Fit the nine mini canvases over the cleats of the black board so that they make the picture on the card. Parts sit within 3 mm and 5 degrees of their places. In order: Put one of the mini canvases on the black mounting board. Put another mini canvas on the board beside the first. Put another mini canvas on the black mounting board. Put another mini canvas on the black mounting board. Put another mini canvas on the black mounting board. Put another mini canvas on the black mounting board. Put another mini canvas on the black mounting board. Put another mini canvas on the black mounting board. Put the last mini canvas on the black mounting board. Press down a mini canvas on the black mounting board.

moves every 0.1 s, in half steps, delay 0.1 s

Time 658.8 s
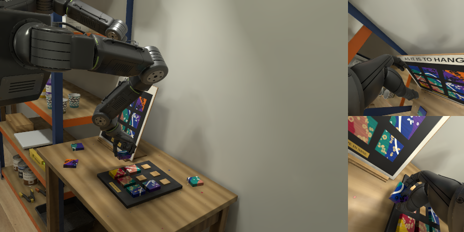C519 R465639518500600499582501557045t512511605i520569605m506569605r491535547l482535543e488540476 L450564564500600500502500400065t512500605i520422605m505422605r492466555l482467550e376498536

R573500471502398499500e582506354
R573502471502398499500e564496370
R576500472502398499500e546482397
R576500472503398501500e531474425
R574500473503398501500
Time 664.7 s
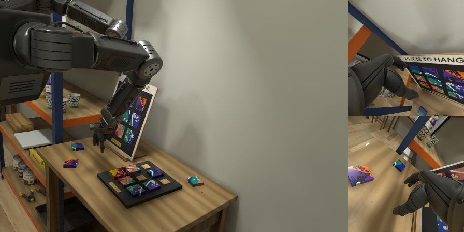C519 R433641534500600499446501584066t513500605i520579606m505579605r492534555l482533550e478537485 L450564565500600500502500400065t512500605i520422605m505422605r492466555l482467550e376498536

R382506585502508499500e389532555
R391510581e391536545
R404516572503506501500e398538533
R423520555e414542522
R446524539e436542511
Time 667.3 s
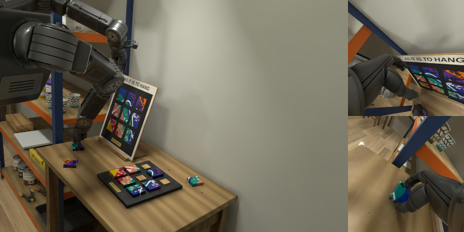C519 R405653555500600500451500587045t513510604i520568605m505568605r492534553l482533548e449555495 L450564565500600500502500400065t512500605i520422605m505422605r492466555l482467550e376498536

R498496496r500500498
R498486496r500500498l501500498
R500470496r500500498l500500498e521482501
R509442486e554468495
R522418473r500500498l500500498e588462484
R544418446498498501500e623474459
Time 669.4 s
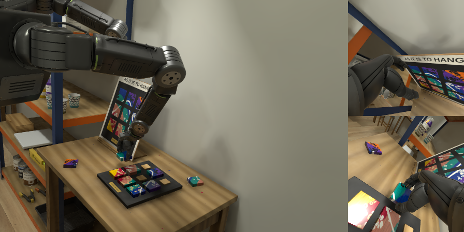C519 R468640519499600501440498580045t513510604i520568605m505568605r492536547l482535543e499536460 L450564564500600500502500400065t512500605i520422605m505422605r492466555l482467550e376498536

R600512498e501518493
R573514498496496497500e498526496
R545514499
R524510499
R509506500
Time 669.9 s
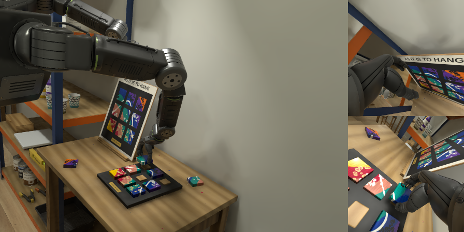C519 R487642519500600500437500578045t513510604i520568605m505568605r492536547l482535543e500538458 L450564564500600500502500400065t512500605i520422605m505422605r492466555l482467550e376498536

R502502499502500499500
hold
hold
hold
hold
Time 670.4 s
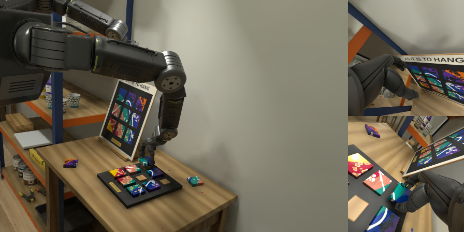C519 R489643519500600500437500578045t513510604i520568605m505568605r492536547l482535543e500540458 L450564564500600500502500400065t512500605i520422605m505422605r492466555l482467550e376498536

hold
hold
R496498500
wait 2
R494506501
R495514503e495522503
R495522503500498500500e493530499
R496524500
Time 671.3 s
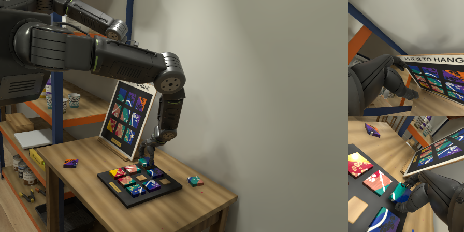C519 R488644519500600500437500578045t513510604i520568605m505568605r492536547l482535543e500541458 L450564564500600500502500400065t512500605i520422605m505422605r492466555l482467550e376498536

R497524499
R497520499
R497516499e495524498
R497510499e496520497
Re498516496
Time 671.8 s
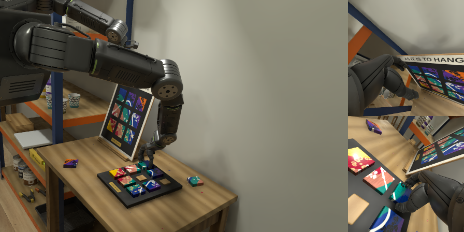C519 R488649519500600500436500577045t513510604i520567605m505567605r492536547l482535543e499546458 L450564564500600500502500400065t512500605i520422605m505422605r492466555l482467550e376498536

hold
R497500499
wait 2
Rt500508500i500497500m500496500
R498498496t501500500i500499500m500499500
Rt500499500i500501500m500501500
Rt500499500i500502500m500502500
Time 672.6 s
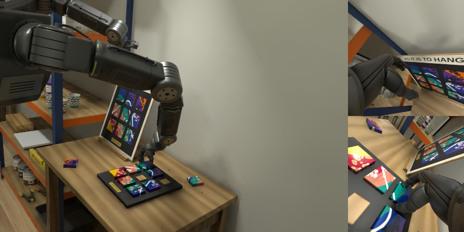C519 R488649519500600500436500577046t513509605i520568606m505568605r492536547l482535543e499547457 L450564564500600500502500400065t512500605i520422605m505422605r492466555l482467550e376498536

Rt500498500i500503500m500502500
Rt500498500i500503500m500502500
Rm500502500
R497496499r500499502l500499501
R497484499r500499504e504496494
R493468499t500501500m500501500r500499503l500498504e509484491
R474446498500492500500l500499503e514468488
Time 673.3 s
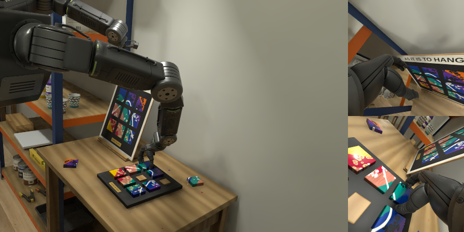C519 R488649519500600500436500577053t513506605i520572606m505571605r492535549l482534543e499547457 L450564564500600500502500400065t512500605i520422605m505422605r492466555l482467550e376498536

R446434496500482500500r500500502e514454488
R408444496500466500500l500500501e505464509
R376464494500454500500t500497500i500503500m500503500l500500501e491474530
R355486494500446500500t500494500i500507500m500507500r500500502l500500501e476486553
R345496492500442500500t500494500r500499503l501500503e465496568
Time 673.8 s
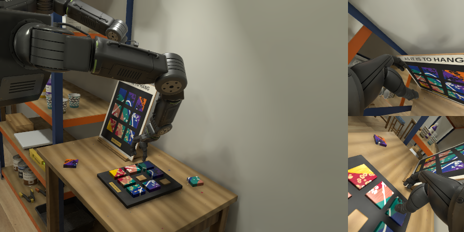C519 R478640519500600500427500568053t513506605i520572606m505572605r492535552l482533547e501540456 L450564564500600500502500400065t512500605i520422605m505422605r492466555l482467550e376498536

R341502492500440500500e457502574
R340504490498440501500
R340506490498440501500
R340506490500442500500
R342506491500442500500
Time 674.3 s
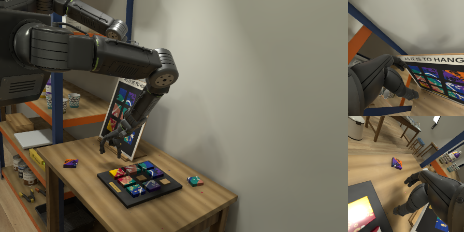C519 R448640517500600500406500535065t513500605i520579606m505579605r492534555l482533550e493540470 L450564564500600500502500400065t512500605i520422605m505422605r492466555l482467550e376498536

R345508492500442500500
R356512491500446500500e416530568
R372516492501452502500e426542549
R400524493501464502500e441552530
R429526494501474502500e458554515
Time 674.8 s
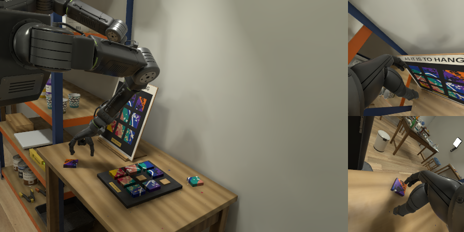C519 R420643516501600500400501499066t513500605i520579606m505579605r492534555l482533550e478543485 L450564565500600500502500400065t512500605i520422605m505422605r492466555l482467550e376498536

R457524495e473548505
R479518498500492500500e488536495
hold
hold
hold
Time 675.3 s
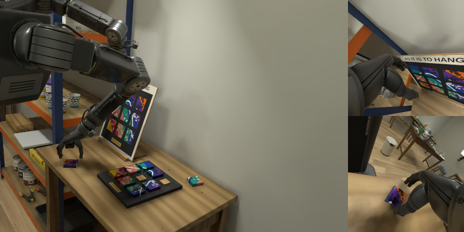C519 R411647516500600500401500488066t513500605i520579606m505579605r492534555l482533550e472550486 L450564565500600500502500400065t512500605i520422605m505422605r492466555l482467550e376498536

R499500498
hold
hold
hold
hold
R501500497
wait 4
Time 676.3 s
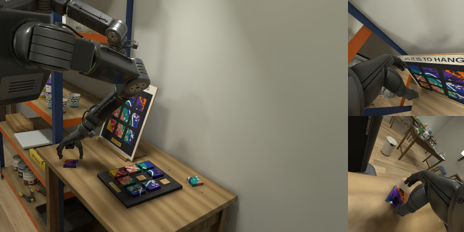C519 R411647516500600500401500487066t513500605i520579606m505579605r492534555l482533550e472551486 L450564564500600500502500400065t512500605i520422605m505422605r492466555l482467550e376498536

R499506498
R499514498e500524491
R499522498
R501528497t500503500i500498500m500497500
R499528498t500508500i500493500m500492500e495536487
R499526498t500512500i500489500m500488500e495534487
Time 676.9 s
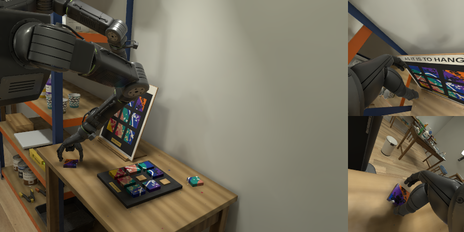C519 R412651516500600500401500488063t513502605i520578606m505577605r492534555l482533550e472554485 L450564564500600500502500400065t512500605i520422605m505422605r492466555l482467550e376498536

R499516498t500510500i500489500m500490500e500526487
Rt500504500i500499500m500498500e499516494
Rt500509499i500498499m500497499r500500498l500500498
Rt501515498i499496499m500495498
Ri499494500m500493499r500500497
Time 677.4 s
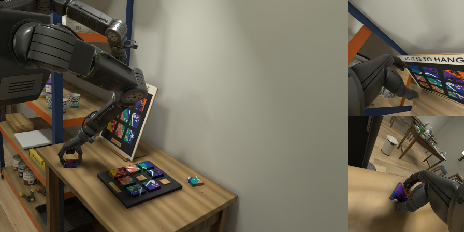C519 R412653516500600500401500487046t513510604i520570605m505569605r492534554l482533549e472559483 L450564564500600500502500400065t512500605i520422605m505422605r492466555l482467550e376498536

Rt501515498i499492500m500491499l500500498
Ri500491500m500490499r500500498
Rr500500498l501500498
R499498498r499500498l501501498
R499486498
R501466497500502500500r500500498l500500498e519488493
R513434495500510500500e545468482
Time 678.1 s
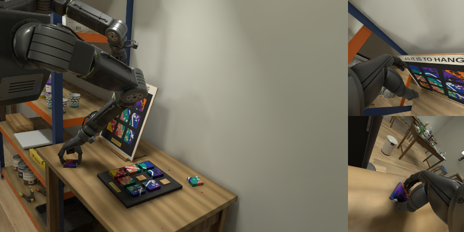C519 R412653516500600500401500487045t513511604i520569606m506569605r492534550l483534545e472558483 L450564565500600500502500400065t512500605i520422605m505422605r492466555l482467550e376498536

R529410492500522500500e567442472
R560418485500546500500r500501499l500501499e583428460
R586442478500566500500e584426450
R608470474500582500500
R613486471500588500500
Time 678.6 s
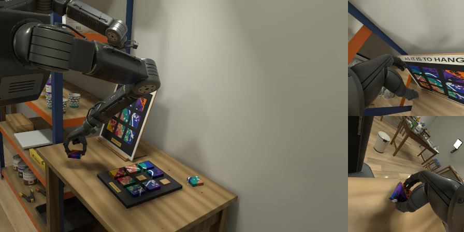C519 R419640514501600500400501506045t513511604i520569606m506568605r492534548l482534543e483548478 L450564564500600500502500400065t512500605i520422605m505422605r492466555l482467550e376498536

R597494475501576502500r499501499
R575498479501560502500
R557498484499546503500e517466485
R550498488500540500500e521480476
R550498488499538498500e528494463
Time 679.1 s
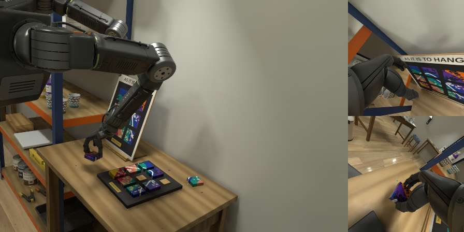C519 R436639510499600500414499551045t513511604i520569606m506568605r491535547l482535543e491535472 L450564564500600500502500400065t512500605i520422605m505422605r492466555l482467550e376498536

R565500482499550498500
R589502477498566496500
R607504472499582498500
R617502469499590498500e553516389
R620502470500594500500e549530376
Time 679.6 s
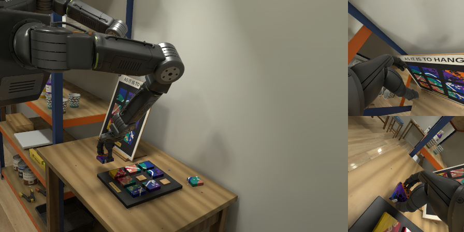C519 R450639507500600500437500578045t513511604i520569606m506568605r491535547l482535543e499535462 L450564564500600500502500400065t512500605i520422605m505422605r492466555l482467550e376498536

R622502471499594498500e541538366
R623502468499594498500e529546368
R623502468499594498500e518546374
R625502467499594498500e508544385
R626500469499594498500e502536407
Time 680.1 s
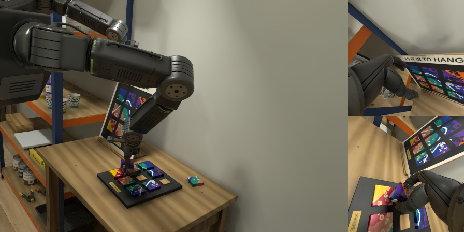C519 R473640502499600500493500600045t513511604i520569606m506568605r491535547l482535543e506541438 L450564564500600500502500400065t512500605i520422605m505422605r492466555l482467550e376498536

R624500470501594497500e499524433
R622500471501594497500e499514458
R612502474501588497500e498510479
R603506476502580499500e498508492
R583510482502566499500
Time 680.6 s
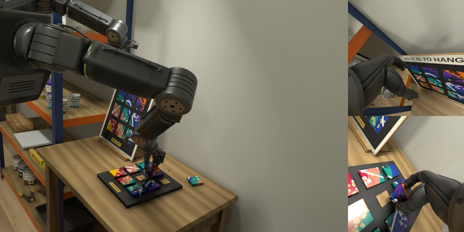C519 R497640496500600499551501586045t513511604i520569606m506568605r491535547l482535543e506546424 L450564564500600500502500400065t512500605i520422605m505422605r492466555l482467550e376498536

R562514486502550499500
R540514491501534497500
R521510496
R509506500
hold
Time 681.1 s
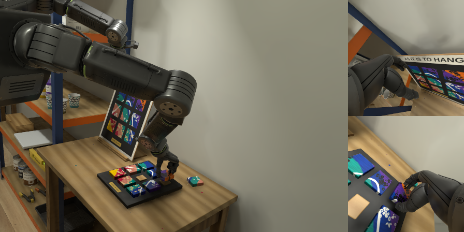C519 R509643493500600500576501565045t513511604i520569606m506568605r491535547l482535543e506547424 L450564564500600500502500400065t512500605i520422605m505422605r492466555l482467550e376498536

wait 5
R496498500
hold
hold
R496498500
hold
hold
R497504499
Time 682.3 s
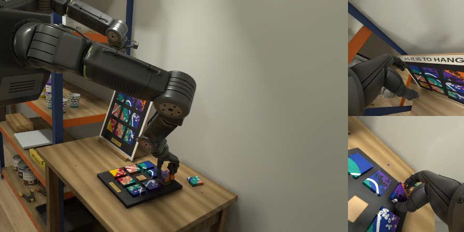C519 R509643494500600500577500564045t513511604i520569606m506568605r491535547l482535543e506548425 L450564564500600500502500400065t512500605i520422605m505422605r492466555l482467550e376498536

R496514497
R496520497
R495524498
R497522499500502500500
R497520499
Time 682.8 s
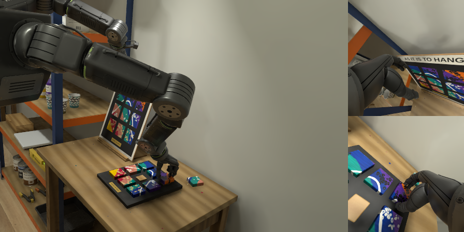C519 R509646493500600500577500564045t513511604i520569606m506568605r491535547l482535543e506549426 L450564564500600500502500400065t512500605i520422605m505422605r492466555l482467550e376498536

R497514499
R497510499
R497506499
hold
hold
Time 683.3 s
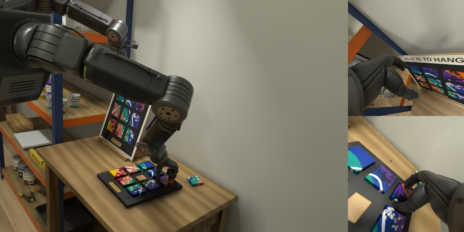C519 R509649493500600500578500563045t513511604i520569606m506568605r491535547l482535543e505551427 L450564564500600500502500400065t512500605i520422605m505422605r492466555l482467550e376498536

hold
Rt500508499i500496499m500496499
Rt501500500i500499500m500499500
Rt500499500i500501500m500501500
Rt500499500i500502500m500502500
Ri500501500m500501500
Rt500499500i500501500m500501500
Rt500498500i500502500m500502500
hold
R498492501t500498500i500501500r500500501l500500501
R497482499
R508464503500502500500r500499503
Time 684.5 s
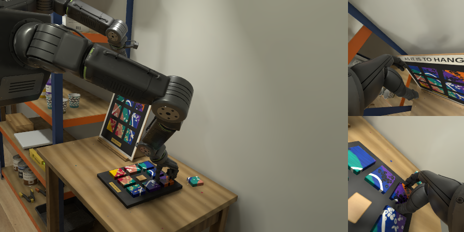C519 R509649494500600500578500563053t513507604i520572605m506572605r491535548l482535544e505552427 L450564564500600500502500400065t512500605i520422605m505422605r492466555l482467550e376498536

R525448510500506500500l501498503
R552446518500510500500r500499506l500499503e509468504
R577460532500516500500
R599480539500522500500t500495500i500505500m500505500l500500501
R610496543500524500500t500494500i500506500m500506500l500500501
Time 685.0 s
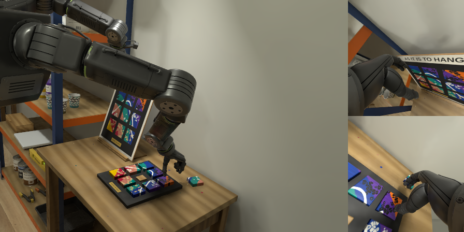C519 R517642496500600500581501559053t513506604i520572605m506572605r491534554l482534547e506547426 L450564564500600500502500400065t512500605i520422605m505422605r492466555l482467550e376498536

R608506543502524499500r500500501l500500501
R599514539501522497500l500500501
R581520530501518497500l500500501
R558526522501514497500l501500501
R537524515
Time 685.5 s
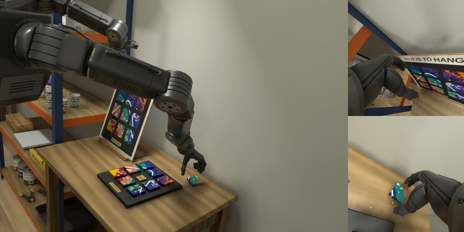C519 R536644504499600500589501547065t513500604i520578605m506578605r491534555l481533548e505549436 L450564564500600500502500400065t512500605i520422605m505422605r492466555l482467550e376498536

R519520506l501500501
hold
R500504500500502500500
hold
hold
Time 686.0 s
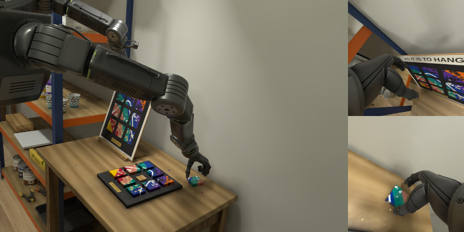C519 R540647505499600500590501544065t513500604i520578605m506578605r491534555l482533549e503552440 L450564564500600500502500400065t512500605i520422605m505422605r492466555l482467550e376498536

hold
hold
R497506499
R497514499
R497522499
R498526496t500503500i500497500m500497500e489518522
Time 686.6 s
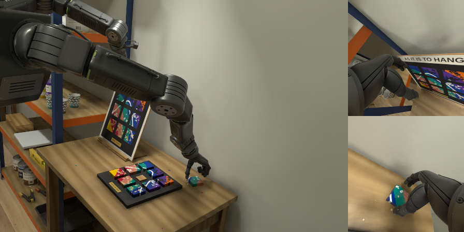C519 R540649505499600500590501544065t513500604i520578605m506578605r491534555l482533549e502553441 L450564564500600500502500400065t512500605i520422605m505422605r492466555l482467550e376498536

R497526499t500509500i500492500m500492500
R497522499t500512500i500488500m500488500
R497514499t500504500i500499500m500498500
Rt500509500i499496500m500496500r500500498l500500499
Rt501514499i499494500m499495499l500500498
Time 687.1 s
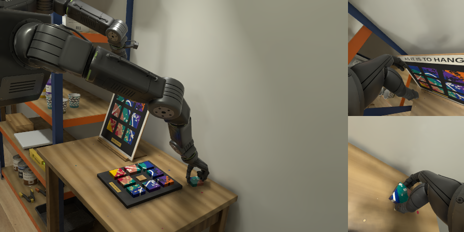C519 R540653505499600500590501544049t513508604i520571606m506570605r491534555l482533549e501556444 L450564564500600500502500400065t512500605i520422605m505422605r492466555l482467550e376498536

Rt501516498i499492499m499492498r500500497
Rt501515498i500492499m500492498l501500498
Ri500491499m500492499r500500498l501500498
Rt500515498r500500498
Rr500500498l500500498
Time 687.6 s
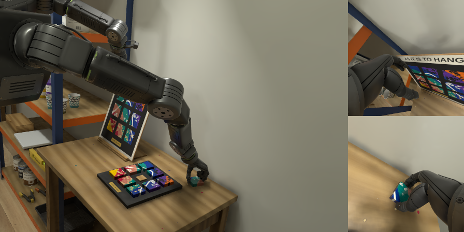C519 R540654505499600500590501544045t513511605i520569605m505569605r492533552l483533546e500556444 L450564564500600500502500400065t512500605i520422605m505422605r492466555l482467550e376498536

R496496497
R496482497r500500498l500500498
R496464497502498499500
R492432497502488499500
R482408496500472500500r500501498l500501499
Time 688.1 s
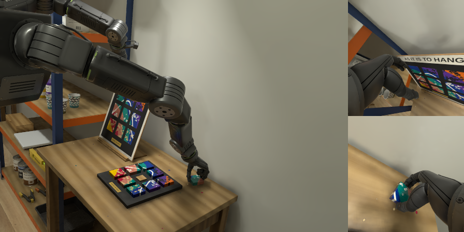C519 R540651505499600500590500544045t512511605i520569605m505569605r492533549l482533544e501555443 L450564564500600500502500400065t512500605i520422605m505422605r492466555l482467550e376498536

R468414494500448500500
R454438490500424500500e523444445
R444468488500408500500e516456460
R440486488500400500500e511458481
R438496489501398502500
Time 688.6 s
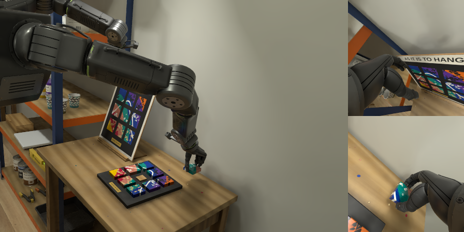C519 R534639504500600500566500575045t512511605i520569605m505569605r492534548l482534543e506545433 L450564564500600500502500400065t512500605i520422605m505422605r492466555l482467550e376498536

R438500489501396502500
R440500488501396502500
R442498487500396500500
R441496486500396500500
R440498484498396501500e495502530
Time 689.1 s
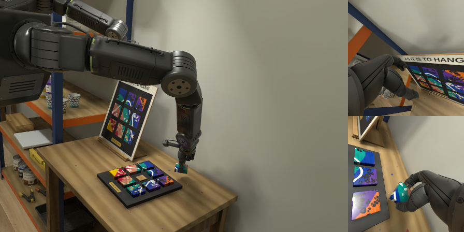C519 R523639503501600501505499600045t512511605i520569605m505569605r492534548l482534543e507537436 L450564564500600500502500400065t512500605i520422605m505422605r492466555l482467550e376498536

R437500483496396502500e494516519
R439502482496396502500e493528517
R439502482498396501500e492534520
R442502483497396499500t502515498r500501499l500501500e490538521
R441502486497396499500e488540524
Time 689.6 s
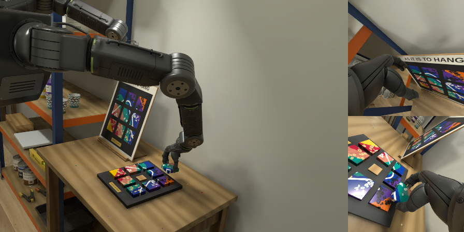C519 R512639501500600501441499581045t512511605i520569605m505569605r492534548l482534543e506538439 L450564564500600500502500400065t512500605i520422605m505422605r492466555l482467550e376498536

R441502486497396499500e485542528
R441500486498396501500e483542533
R443500485498396501500i499492499r499501500e481534541
R441500486498396501500e479524556
R442502487498396501500
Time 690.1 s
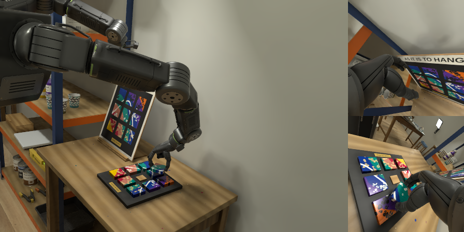C519 R501639498500600501403500526045t513511605i520569605m505569605r491535547l482535543e504545444 L450564564500600500502500400065t512500605i520422605m505422605r492466555l482467550e376498536

R440500488498398501500
R441500490500400500500
R445502490499406498500
R450504490499414498500
R460510492499430498500
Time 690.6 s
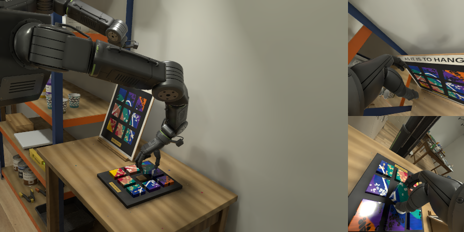C519 R491640497500600501407500462045t513511605i520569605m505569605r491536547l482535543e500546454 L450564564500600500502500400065t512500605i520422605m505422605r492466555l482467550e376498536

R468514494498448501500
R479514495498468501500
R487512497500482500500
hold
R495502498
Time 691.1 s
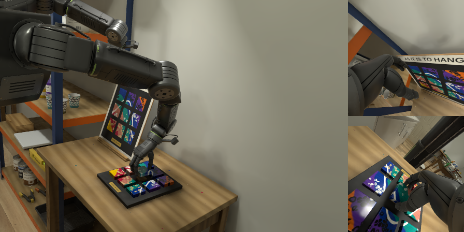C519 R486643496500600500422500437045t513511605i520569605m505569605r491536547l482535543e497547460 L450564564500600500502500400065t512500605i520422605m505422605r492466555l482467550e376498536

Rt500515498
hold
hold
R497506499
R497516499
